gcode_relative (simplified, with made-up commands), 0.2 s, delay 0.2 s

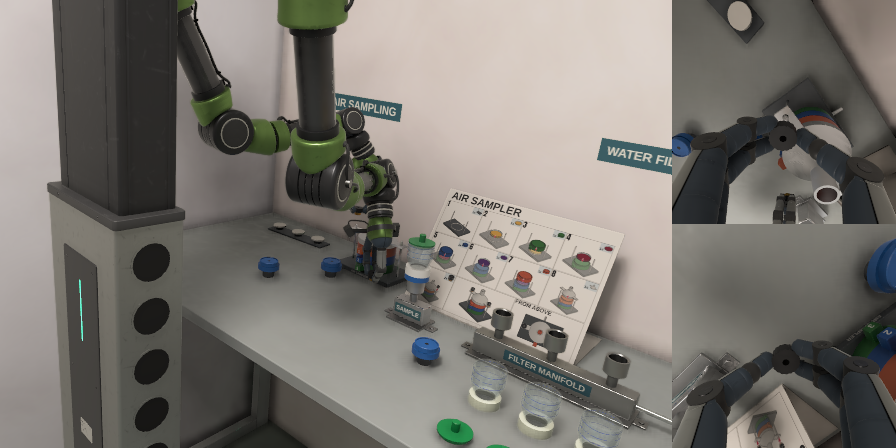R 483 -96 68, 12 11 -99, 55 82 16, 16, tips 0 -17 145, 12 16 146, -12 16 146. L 622 90 165, -4 4 -100, 74 -67 -6, 16, tips 0 18 145, 12 -15 146, -12 -15 146. Base. Camera -529 -871 582, 71 64 -30, 69 -72 9

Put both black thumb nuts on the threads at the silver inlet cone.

T1 G91 G1 X10.9 Y3.1 Z8.8 A-1.1 B0.4 C8.1 S1.4
T2 G91 G1 X0.0 Y0.0 Z0.0 A0.0 B0.0 C0.0 S1.5
